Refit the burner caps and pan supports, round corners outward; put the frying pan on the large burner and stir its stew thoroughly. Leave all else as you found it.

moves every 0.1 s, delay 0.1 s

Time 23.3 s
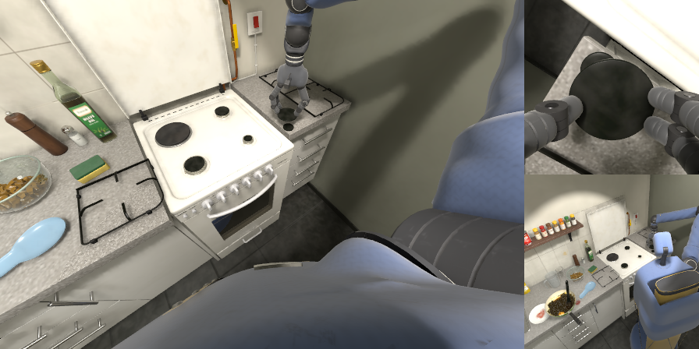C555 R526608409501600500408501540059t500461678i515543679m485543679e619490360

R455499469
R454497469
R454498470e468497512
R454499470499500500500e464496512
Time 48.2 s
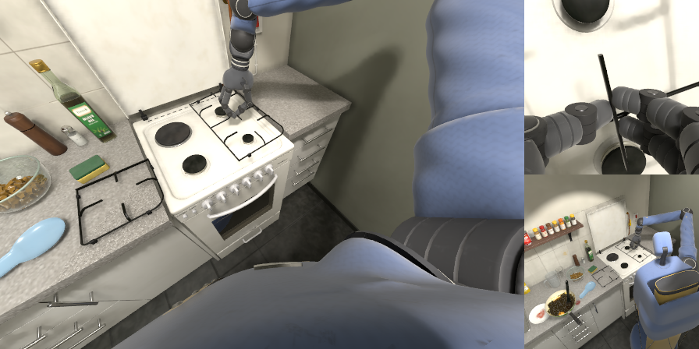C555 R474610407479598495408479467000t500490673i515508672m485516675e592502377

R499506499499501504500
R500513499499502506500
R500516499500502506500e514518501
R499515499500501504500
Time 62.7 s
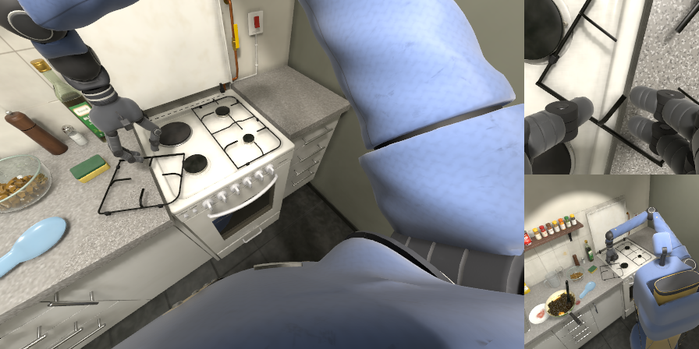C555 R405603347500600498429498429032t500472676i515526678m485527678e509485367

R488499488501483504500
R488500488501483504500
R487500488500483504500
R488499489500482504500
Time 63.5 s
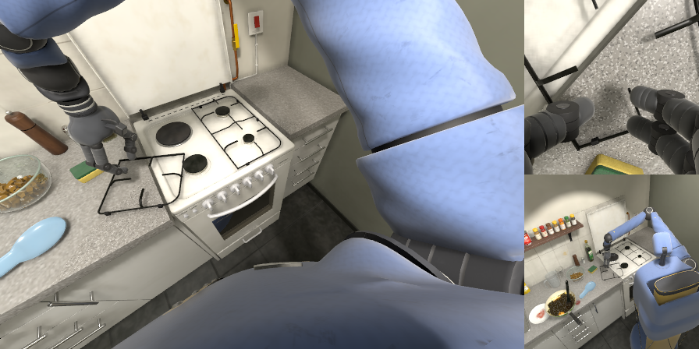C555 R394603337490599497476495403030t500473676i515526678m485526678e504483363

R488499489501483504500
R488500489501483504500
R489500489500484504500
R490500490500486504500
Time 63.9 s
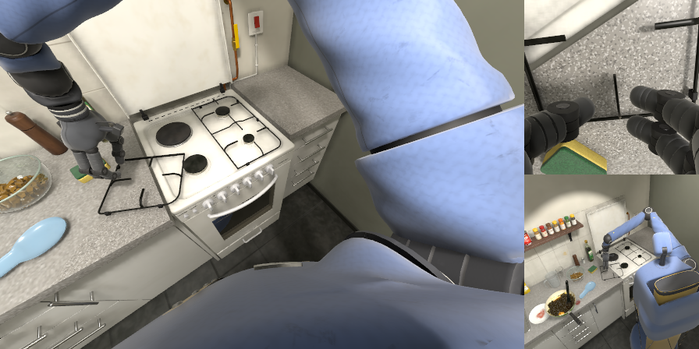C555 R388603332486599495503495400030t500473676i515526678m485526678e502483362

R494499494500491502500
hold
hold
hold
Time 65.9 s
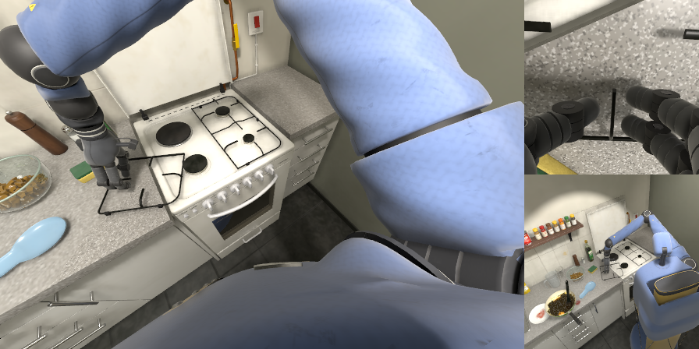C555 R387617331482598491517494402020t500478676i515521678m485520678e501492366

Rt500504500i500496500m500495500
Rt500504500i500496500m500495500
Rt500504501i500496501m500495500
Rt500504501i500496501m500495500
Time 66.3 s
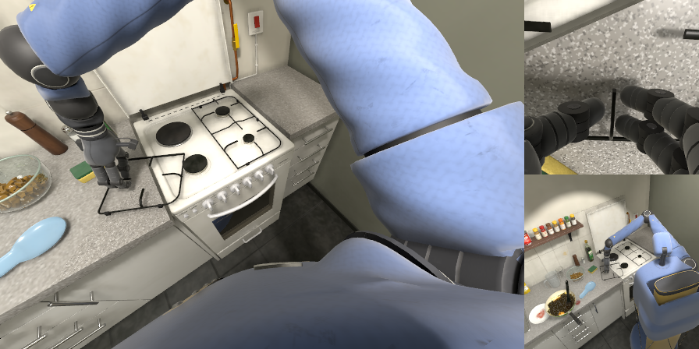C555 R387617331482598491517494402010t500483676i515517678m485514678e501492366

Rt500505500i500495500m500498500
Rt500506500i500494500m500500499
Rt500506500i500494500
Rt500501500i500498500m500498500
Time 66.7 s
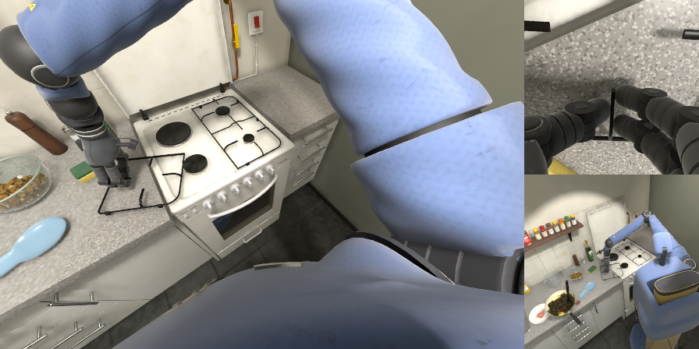C555 R387617331482598491517494402001t500488677i515512679m485513678e501492366

Rt500508495i500493496m500491497
Rt500517490i500486492m500484493
Rt500524486i500481490m500480490
R499498499m500481491
R498491498502499497500t500522488m500482492
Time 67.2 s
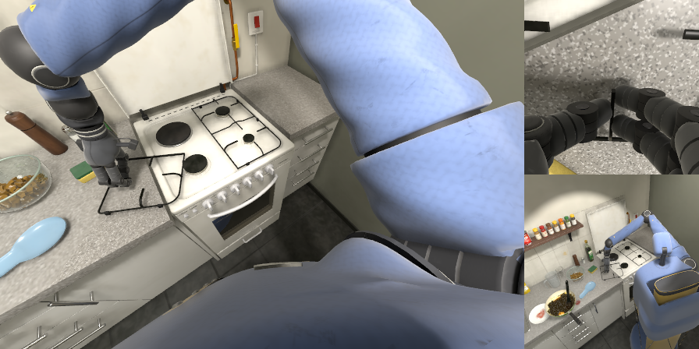C555 R387617331482598491517494402000t500490676i515510677m485510677e501492366

R497483497504499493500
R496476496505498489500
R496472496506497488500
R496475496505498489500
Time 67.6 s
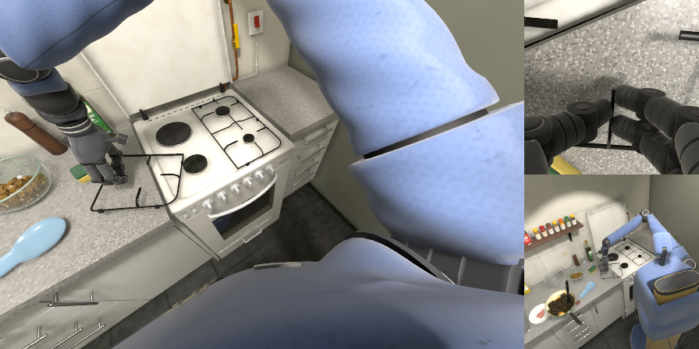C555 R386611330491599494519496402000t500490676i515510678m485509677e494485359

R497482497504499491500
R499490499
hold
hold
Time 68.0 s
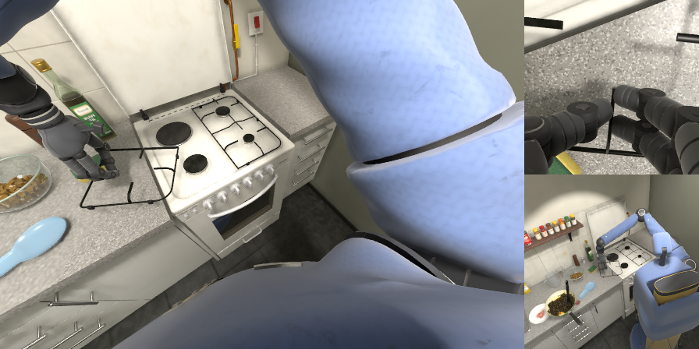C555 R386604330502600499520499402000t500490676i515510678m485509677e485478349

R501498499501499499500
Ri500481491m500484494
hold
R501497500500501499500
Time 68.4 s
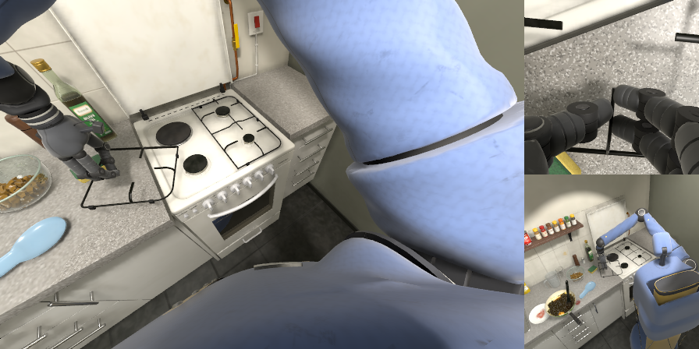C555 R386604330503600500521499402000t500490676i515510678m485509677e485477348

R504496505501506496500
R508495511502511494500e495498495
R511495514502514494500e496499497
R514495516502516493500e498501499
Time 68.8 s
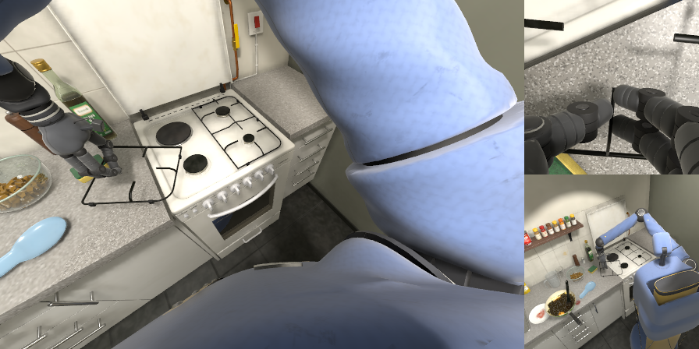C555 R388603332507600500512499401000t500490676i515510678m485509677e484477347

R517496518502517493500e501503502
R519496518501518495500e507503507
R521496518501518497500e515504513
R524497518500518498500t500520490i500479489e520506517
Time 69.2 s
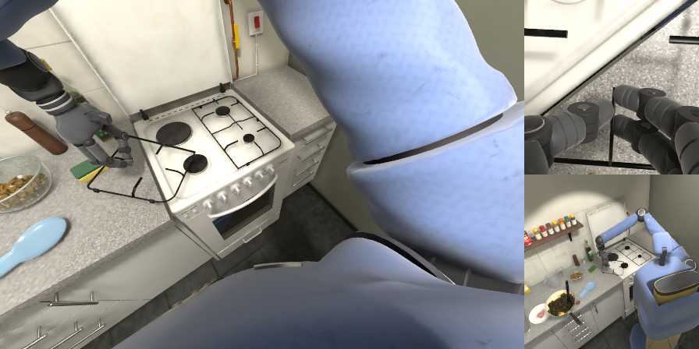C555 R395602340515599499486501401000t500492675i515511678m485509678e486478350

R525499518500518499500e523502516
R525499518500518499500t500517491i500479489m500483491e524493510
R525498518500518500500e526495511
R524498518500518500500e529503517
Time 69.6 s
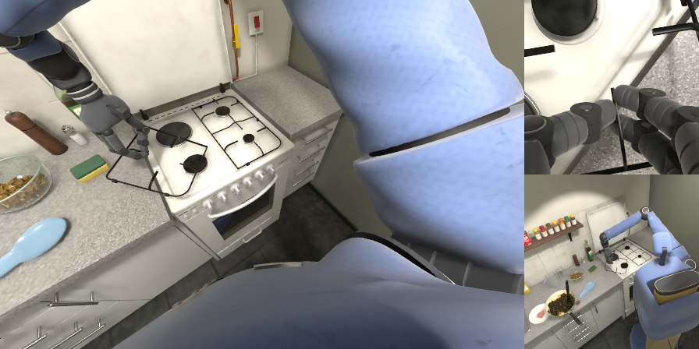C555 R406602349515599495459501409000t500494674i515510678m485510678e496477355

R524498518500518500500e529508519
R525499519500518500500e530508519
R525499519500518500500e531509518
R524500518500517500500t500516492m500486494e530510517
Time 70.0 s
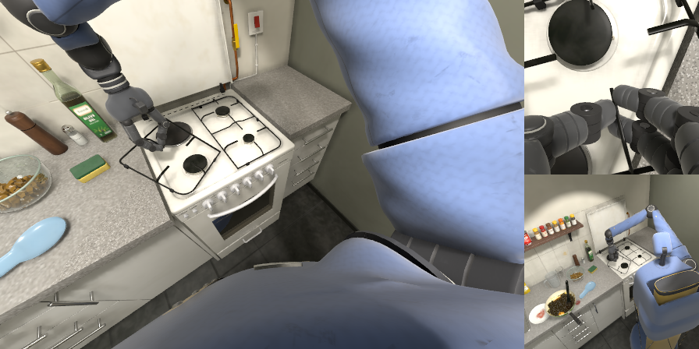C555 R417602357513599491435501424000t500494674i515510677m485507677e510479363

R522507516500512500500e524512515
R518512515500507500500i500478489e518511512
R512512511500503500500
R507509506
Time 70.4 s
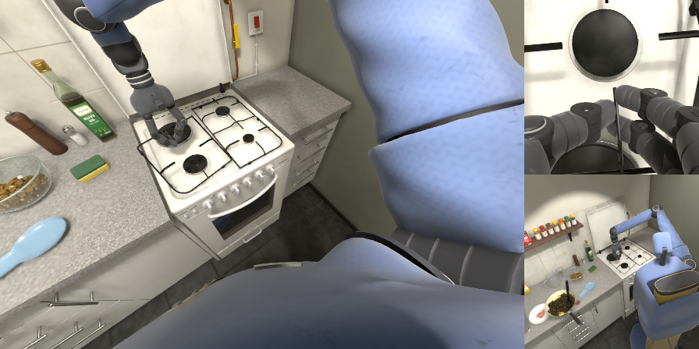C555 R426605365511599488421501438000t500494674i515512678m485506677e521483369

R504504502
R501500499501499500500
R500499498
hold
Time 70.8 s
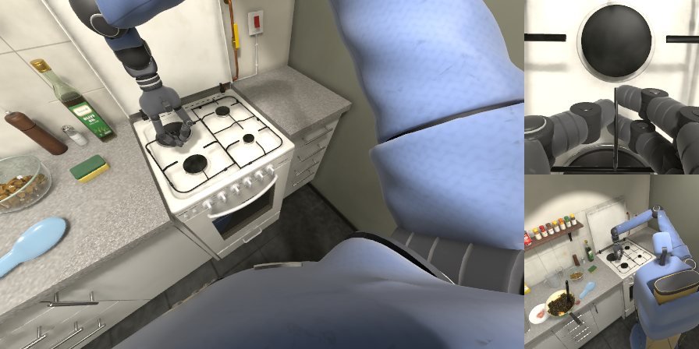C555 R429608367511599487420501440000t500493674i515512678m485506677e523484371

R500500499501499500500
R498503500500502498500i500475488
R497507500499506496500
R498510500497506495500e481503496
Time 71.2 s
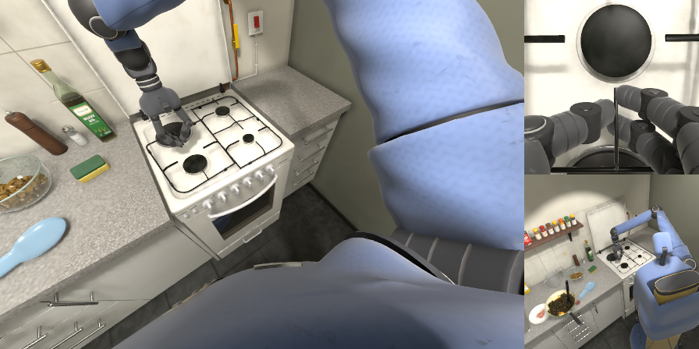C555 R428609367513598486418503443000t500493674i515512677m485507677e521485371

R500511500495504494500e479498492
R501510498495502495500e481503495
R502510497495501496500e486509499
R502509498495501496500
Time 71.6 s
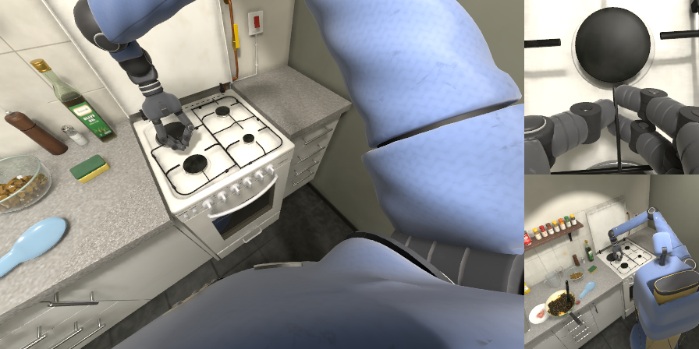C555 R429614367520595477415506448000t500493674i515511677m485507677e513486369

R501507498496501497500
hold
hold
hold
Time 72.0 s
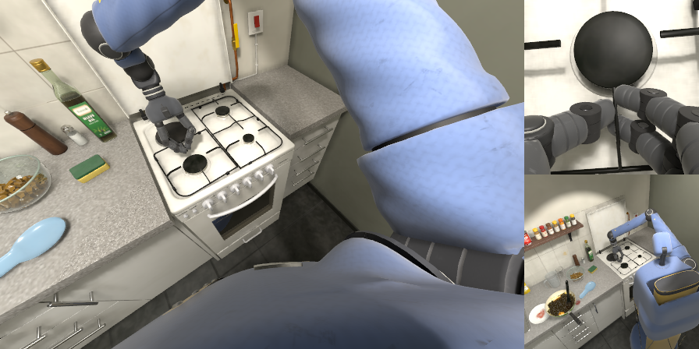C555 R430617366524593472414506449000t500493674i515511677m485507677e509490369

hold
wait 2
R499499500t500516492m500486492
hold
R498499499
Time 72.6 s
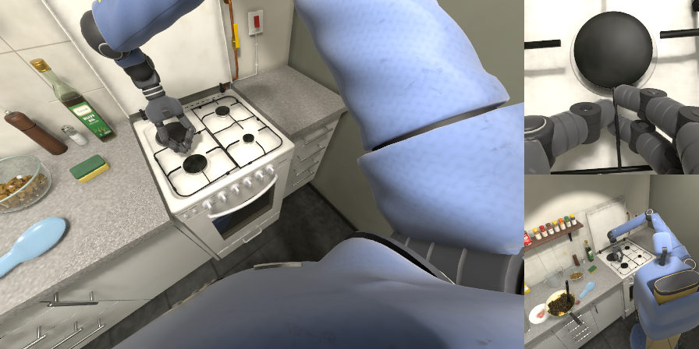C555 R429617367524593472414506449000t500493674i515511677m485507677e509490369

hold
hold
hold
R501500501497505499500
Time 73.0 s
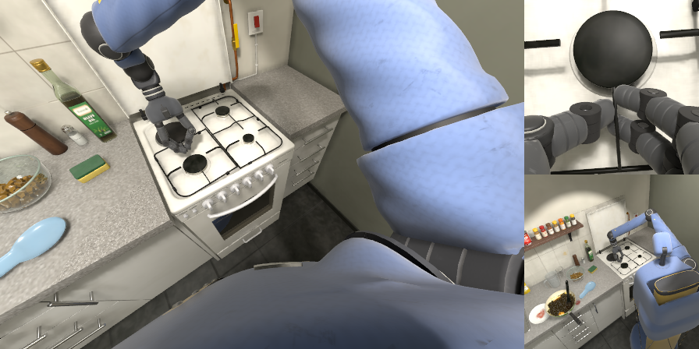C555 R429617366524593472414506449000t500493675i515511677m485507677e509490369

R502501502494510497500
R502504502494508497500e496511504
R501505500496504498500e491504499
R500504499498501498500e488500495
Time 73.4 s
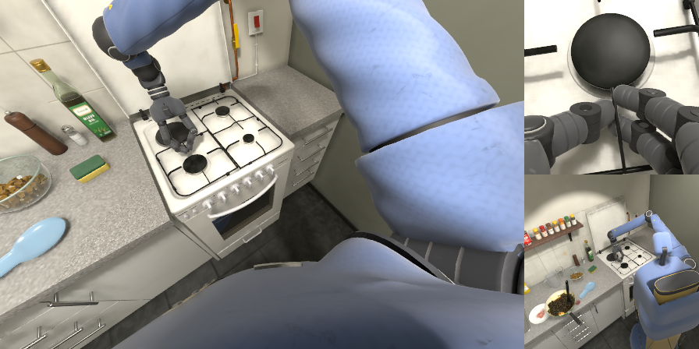C555 R430619367524589462410506458000t500493674i515510677m485507677e509494370

R500504499499499499500e487499494
R499502500499499500500e492501497
Re497502500
hold
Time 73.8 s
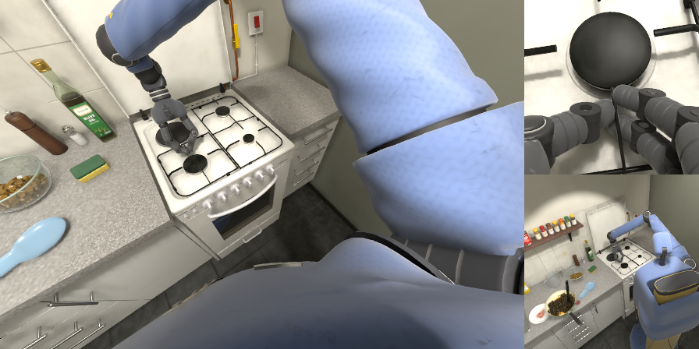C555 R430620368526588460410507457000t500493674i515510677m485507677e505493368

R500499499
hold
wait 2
R500498498
Rt500515493i500477488m500485492
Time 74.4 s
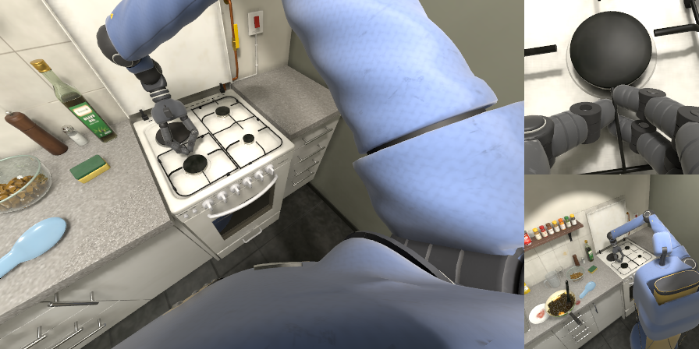C555 R430621367526588460410507457000t500493674i515510677m485507677e505493368

hold
hold
R500501499500501501500
R500502499500502501500
R500501499500502500500
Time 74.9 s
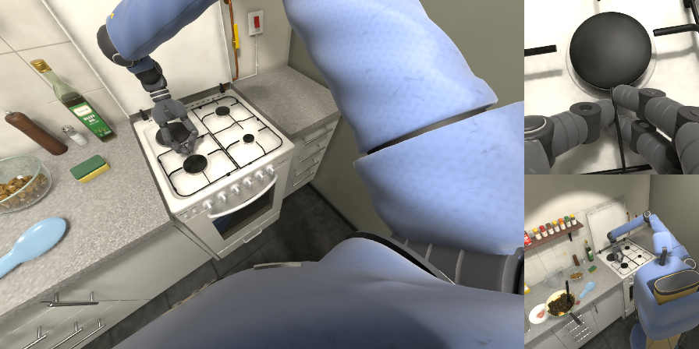C555 R430621367525588460410506458000t500493675i515510677m485507677e506493369

hold
hold
R500499499t500512495i500483492m500488494
R500499499t500504498i500494497m500496498
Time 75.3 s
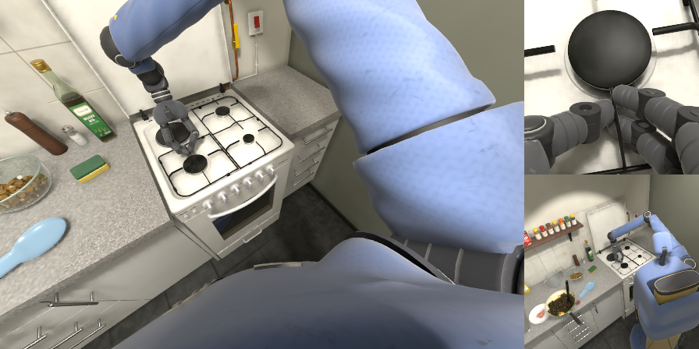C555 R431622367525588459409507459000t500493675i515510677m485507677e506494370

Rt500499500i500501500m500501500
Rt500498500i500502500m500502500
Rt500497500i500503500m500502500
Rt500496500i500504500m500503500
Rt500485500i500512500m500514499
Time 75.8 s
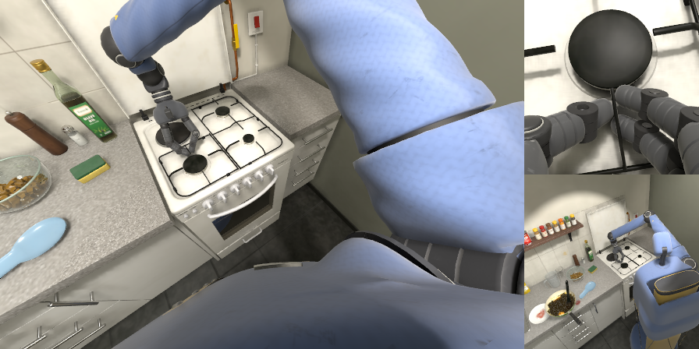C555 R431622367524588459409507459000t500490675i515512677m485511678e506494370

Rt500484501i500513501m500519499
Rt500487501m500515499
Rt500494501m500506500
Rm500500501
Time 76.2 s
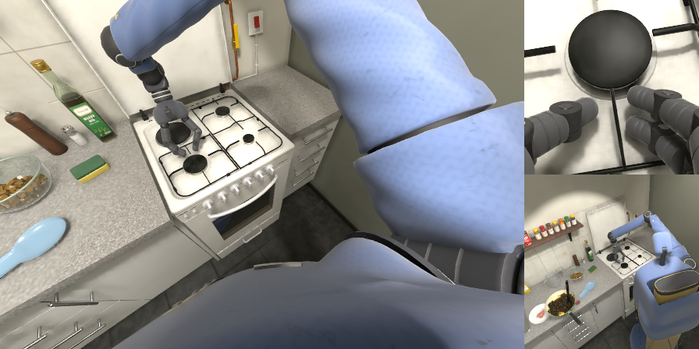C555 R431622367524588459409506459029t500475676i515525678m485527677e506494370

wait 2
Rm500499500
hold
R499498499
R499490499
R500481497501500500500
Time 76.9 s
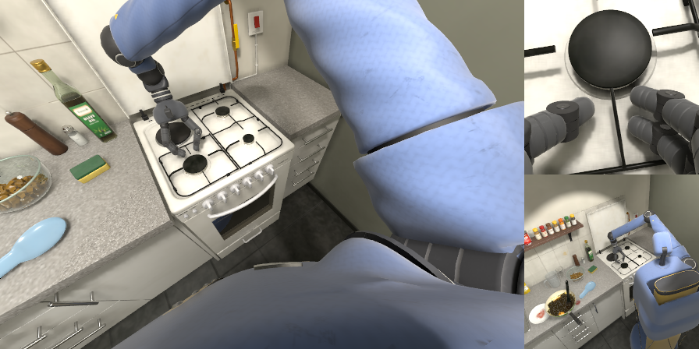C555 R430621367524588459409506459031t500473676i515526678m485527678e506494370

R506475488504498502500
R513476478507496505500e532477500
R518484470510494508500e542479503
R521493465511493509500e543486505
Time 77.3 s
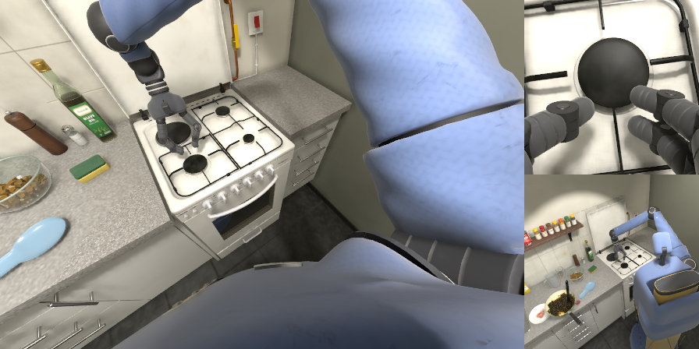C555 R434612361521592468410505456031t500473676i515526678m485527678e515486369

R521497463512493510500e539489504
R520498463512494510500e536489502
R521499463512494510500e531489500
R521502465511494509500e524492499
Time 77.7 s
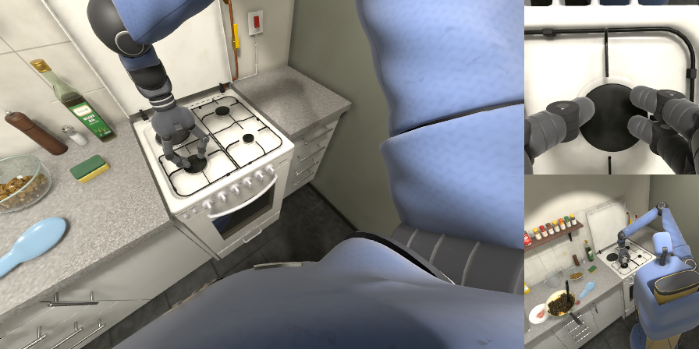C555 R443611346509599488415502447031t500473676i515526678m485527678e532479370

R516511473508495507500e512500502
R509520483505496504500
R504521492
R500517497
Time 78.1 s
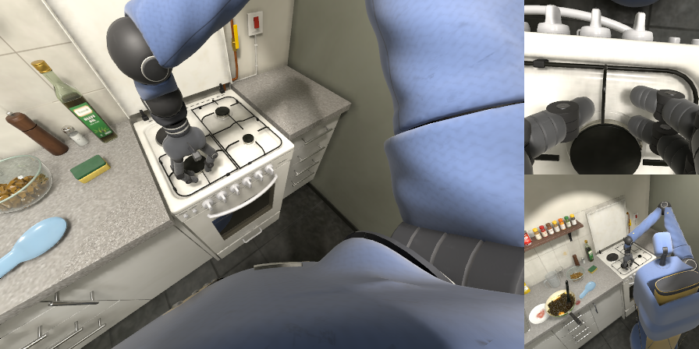C555 R449618337500600501419501441031t500473676i515526678m485527678e537478370

R500509499
hold
R500498498
hold
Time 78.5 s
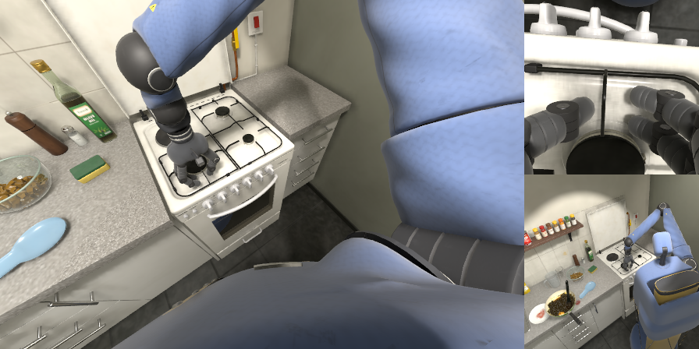C555 R449621336500600500419500442031t500473676i515526678m485527678e536481372

hold
hold
R499499499
hold
R499499499
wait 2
R497499498
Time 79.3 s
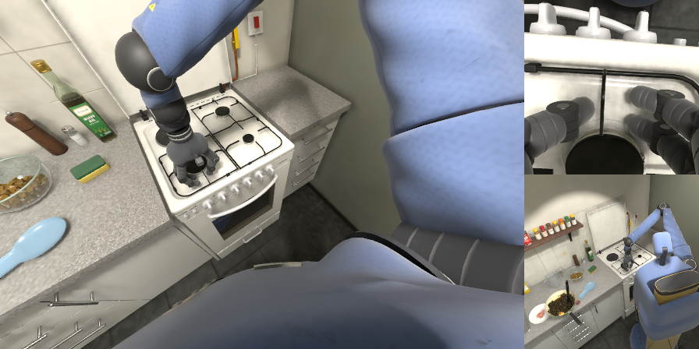C555 R449621336500600500419500442031t500473676i515526678m485527678e536481372

R496499497
R495499496
R495499496
R495499496
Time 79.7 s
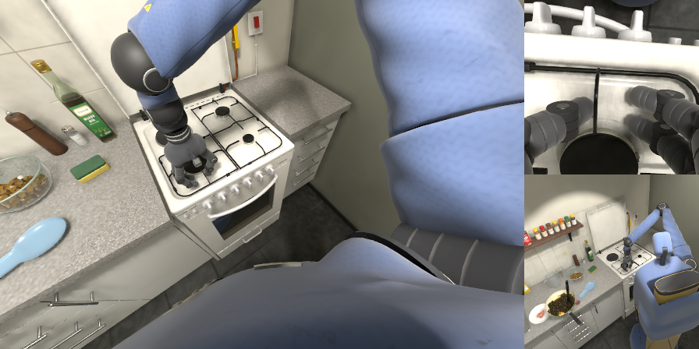C555 R448621335501600500419501442032t500472677i515526678m485527678e534481372

R496499496
R497499497
hold
hold
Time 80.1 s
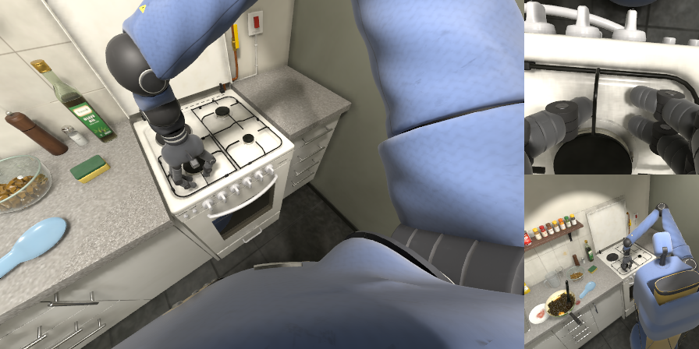C555 R446621334501600500419501442032t500472677i515526678m485527678e533481371

hold
R499489499t500491500i500509500m500508500
R500477499500499500500t500483500i500514500m500514500e509485492
R501469499499494498500t500485500i500513500e510478489
R503467499498489496500t500493500e507478487
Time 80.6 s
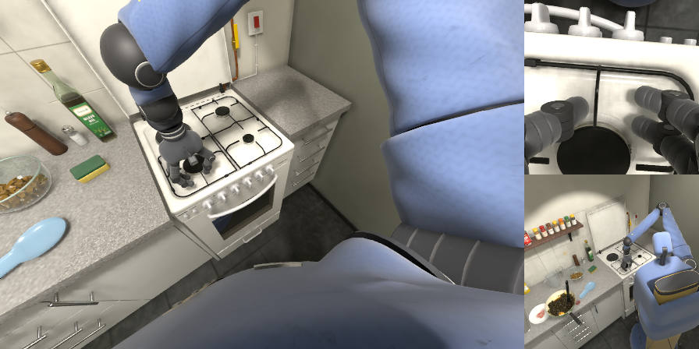C555 R446616334500600500419500441047t500464677i515533678m485533678e535478369

R503473501498486495500t500499500
R504480502498484494500t500501500
R504484502497482493500t500501500
R504485501497482493500
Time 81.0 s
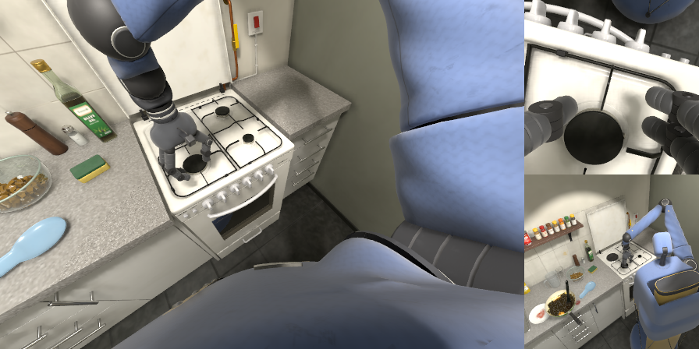C555 R448604335507600498433503426061t500457677i515540678m485541678e536469364

R504485501498483493500t500501500
R504485500498483493500e488482484
R504485500497483494500e487482482
R504485501498483494500e488483483
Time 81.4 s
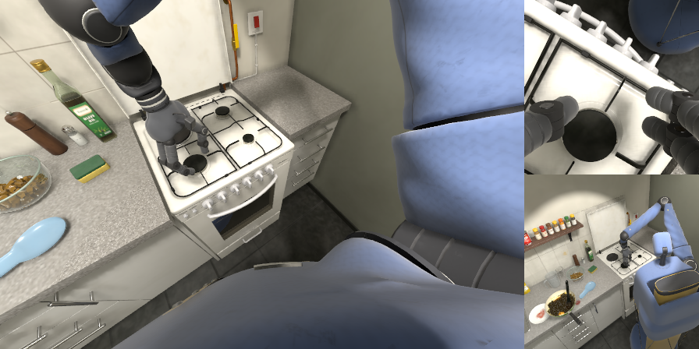C555 R451598336518598497457505410060t500458677i515541678m485541678e531461358

R505485501498483493500
R505485501498483493500
R504485500498483494500
R504485500497483494500
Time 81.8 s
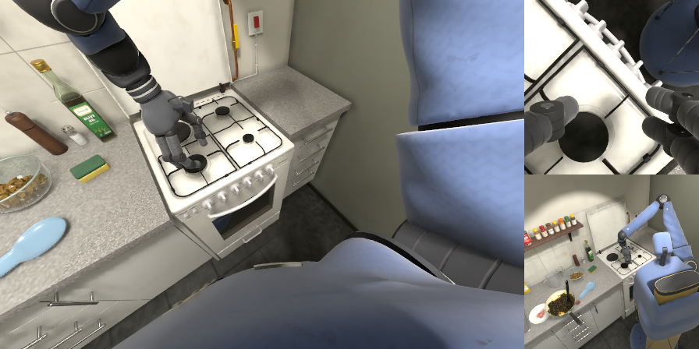C555 R454591337527596499483504402060t500458677i515541678m485541678e526454350

R504485500497482493500
R504486500498482493500e483482475
R504485501498483494500e485482474
R504485500498483494500
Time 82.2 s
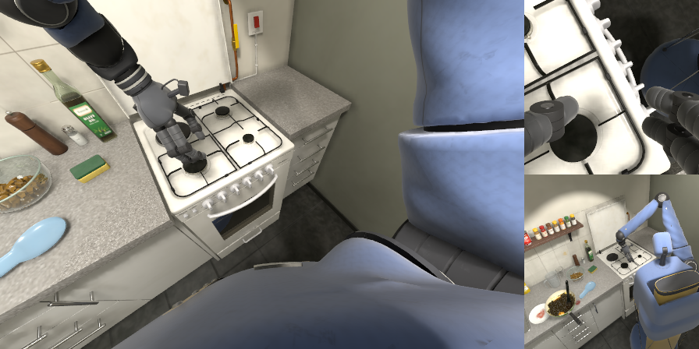C555 R456585338536593504511500401060t500458677i515541678m485541678e521446340

R504486500498484494500
R504488500498486494500
R502492500499492496500
hold
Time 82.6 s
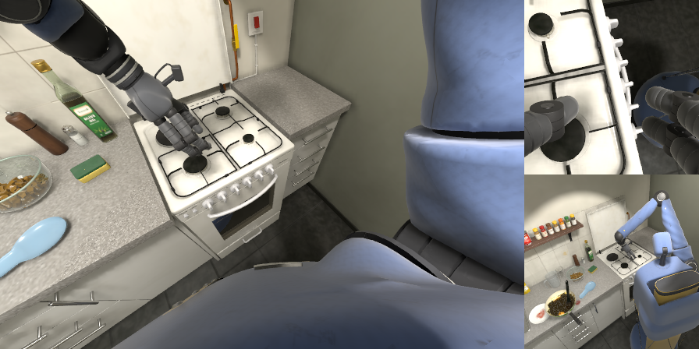C555 R458579339542590510535494406060t500458677i515541678m485541678e516440330

hold
hold
B497502501
B492506504
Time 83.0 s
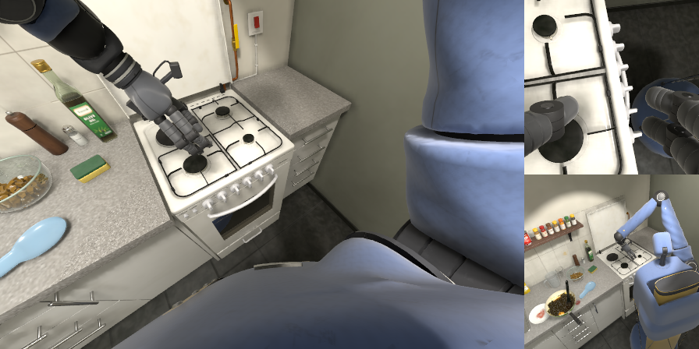C555 R459579339543590510536494407060t500458677i515541678m485541678e515439329

B487509507
B481513509
B475517511
B470520513
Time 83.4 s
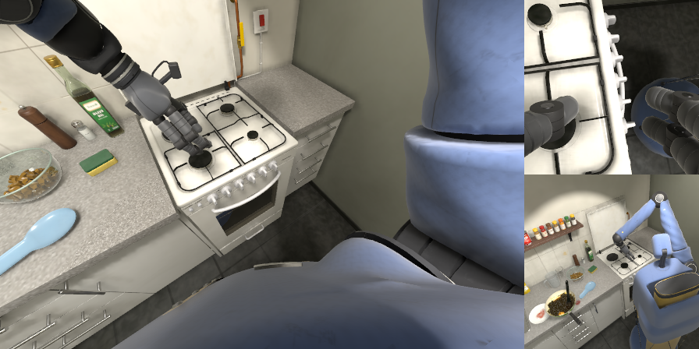C555 R458579338543590510536494407060t500458677i515541678m485541678e515439328

B465524516
B462527518
B457530520
B453532522
